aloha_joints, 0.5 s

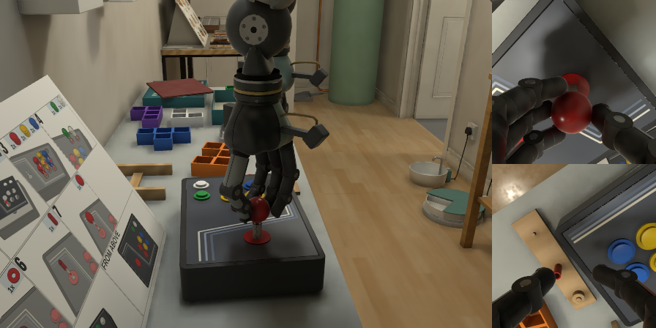R joints 120 -1 -112 93 -67 29 91, 482 63 127, 0 0 -100, -5 100 0, 30, tips 0 -25 145, 23 103 129, 0 23 147, -23 103 129. L joints -42 131 45 131 -67 17 59, 413 266 107, 1 0 -100, 25 97 1, 28, tips 0 22 144, 23 -15 145, 0 -24 148, -23 -13 145. Torso joints 654. Base. Camera 169 780 404, 42 -82 -38, -89 -45 -1
[-0.737, 2.278, 0.779, 2.293, -1.161, 0.298, 1.035, 0.23, 0.000, 0.022, 0.144, 0.023, -0.015, 0.145, 0.000, -0.024, 0.148, -0.023, -0.013, 0.145, 2.093, -0.012, -1.946, 1.618, -1.167, 0.506, 1.587, 0.24, 0.000, -0.025, 0.145, 0.023, 0.103, 0.129, 0.000, 0.023, 0.147, -0.023, 0.103, 0.129, 0.654, 0.000, 0.000, 0.000]

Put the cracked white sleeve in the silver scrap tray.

[-0.769, 2.256, 0.830, 2.302, -1.202, 0.290, 2.134, 0.11, 0.000, 0.014, 0.142, 0.023, -0.015, 0.145, 0.000, -0.012, 0.144, -0.023, -0.013, 0.145, 2.093, -0.013, -1.946, 1.618, -1.167, 0.505, 1.587, 0.24, 0.000, -0.025, 0.145, 0.023, 0.103, 0.129, 0.000, 0.023, 0.147, -0.023, 0.103, 0.129, 0.654, 0.000, 0.000, 0.000]
